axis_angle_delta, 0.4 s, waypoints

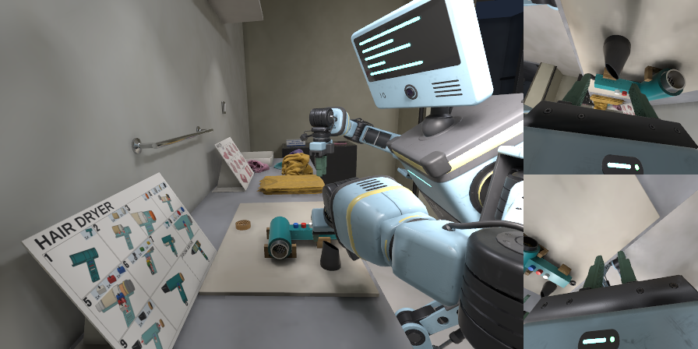R 432 -269 182, 0 0 -100, -40 -92 0, 26. L 410 104 99, 9 -67 -73, 99 13 0, 70. Base. Camera 441 748 424, 21 -95 -23, -98 -21 -5

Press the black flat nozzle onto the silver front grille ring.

right position: 0.0 0.0 0.0
left position: 0.0 0.0 -1.9; gripper: 6.9
base: 0.0 0.0 0.0
